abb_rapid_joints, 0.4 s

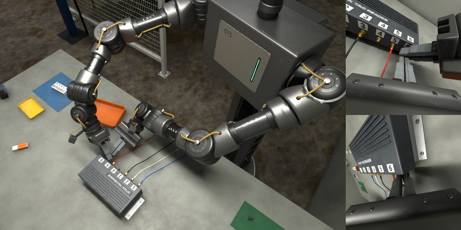R joints 79 24 -104 63 -42 27 -57, 634 -121 897, 1 62 -78, 23 -77 -60, 8. L joints 58 -14 -99 65 -10 -86 -50, 603 -125 899, 87 12 -48, 28 -93 26, 2. Torso joints 805. Base. Camera 668 384 1786, -34 -48 -81, -82 58 0
T_ROB_R: MoveAbsJ [78.7,24.4,-103.5,62.9,-42.1,27.0,-57.0], vmax, fine, tool0;
T_ROB_R: g_MoveTo 7.6;
T_ROB_L: MoveAbsJ [58.3,-13.8,-99.3,64.8,-10.2,-85.8,-49.6], vmax, fine, tool0;
T_ROB_L: g_MoveTo 1.5;
Set_torso [804.7];
Set_base [0.0,0.0,0.0];

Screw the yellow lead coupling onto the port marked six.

T_ROB_R: MoveAbsJ [85.5,17.7,-109.3,70.8,-52.1,6.5,-49.5], vmax, fine, tool0;
T_ROB_R: g_MoveTo 23.0;
T_ROB_L: MoveAbsJ [58.4,-13.5,-99.4,65.2,-10.2,-85.7,-49.6], vmax, fine, tool0;
T_ROB_L: g_MoveTo 0.3;
Set_base [0.1,0.0,0.0];
